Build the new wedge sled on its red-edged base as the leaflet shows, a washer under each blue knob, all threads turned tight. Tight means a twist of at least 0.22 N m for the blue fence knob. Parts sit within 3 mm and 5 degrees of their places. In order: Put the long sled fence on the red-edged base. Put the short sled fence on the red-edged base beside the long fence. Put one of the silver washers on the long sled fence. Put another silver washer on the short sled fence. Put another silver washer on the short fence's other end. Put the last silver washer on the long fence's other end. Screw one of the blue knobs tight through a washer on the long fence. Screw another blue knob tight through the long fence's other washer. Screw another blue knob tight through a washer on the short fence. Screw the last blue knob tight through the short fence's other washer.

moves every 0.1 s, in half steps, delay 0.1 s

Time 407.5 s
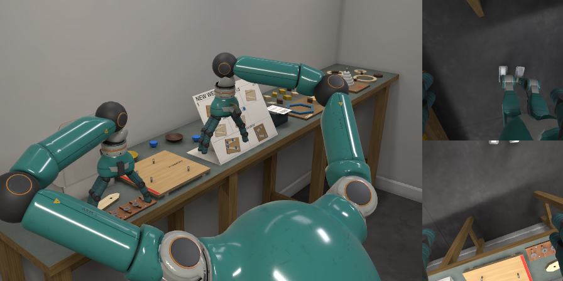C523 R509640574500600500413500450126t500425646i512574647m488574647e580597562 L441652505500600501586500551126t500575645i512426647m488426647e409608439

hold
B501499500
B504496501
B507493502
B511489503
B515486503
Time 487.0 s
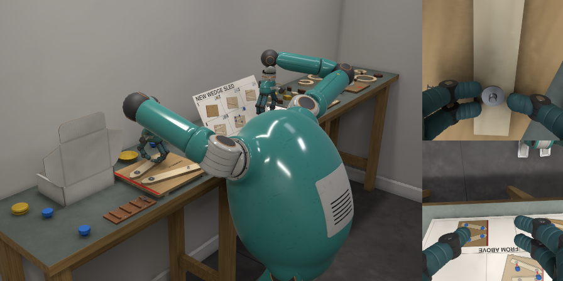C523 R557673725500600500435500424049t500466646i512532647m488532647e629628714 L440705678501600500410501543026t500523630i512480631m488481631e439624607

L499474496t500501500i500497500m500497500
L501460479500502500500m500497500
L499456455500504500500
L499468421500508500500
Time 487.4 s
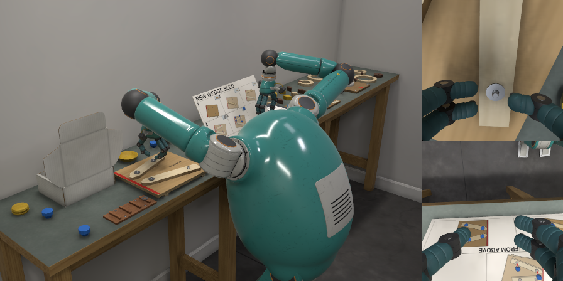C523 R557673726500600500435500424049t500466646i512532647m488532647e629628714 L440698675500600500410500544030t500524630i512477631m488477631e439621605

L499486391500512500500
L499496379500514500500
L500498377500514500500
L502500377498514499500
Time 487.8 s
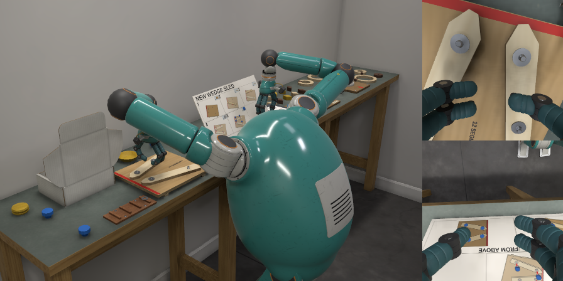C523 R557673725500600500435500424049t500466646i512532647m488532647e629628714 L440695652500600501415499552031t500524630i512477631m488476631e433614585

L502500377499514497500e494490385
L501500379499514497500
L501504384498512499500
L501512396498510499500
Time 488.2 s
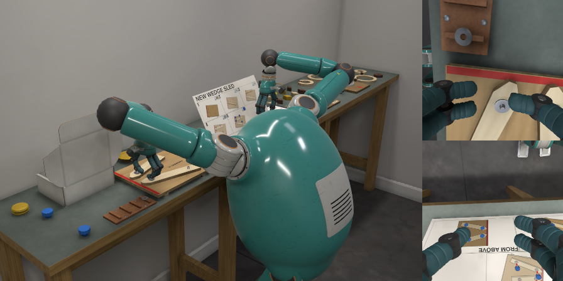C523 R557673725499600500435500424049t500466646i512532647m488532647e629628714 L440696626500600501420499561031t500524630i512477631m488476631e431612559

L499516419498508499500
L499522455498506499500
L499524485
L500516500
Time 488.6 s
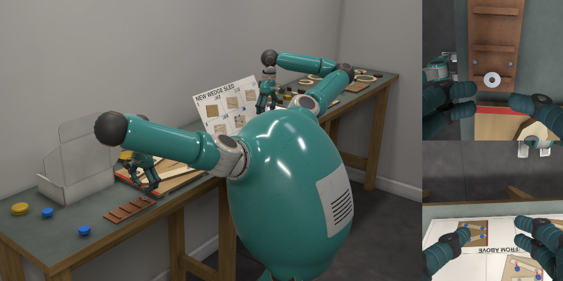C523 R557673725500600500435500424049t500466646i512532647m488532647e629628714 L439700611500600501424500565031t500524630i512477631m488476631e433616541

hold
hold
L500502500
L500514500
L500526500
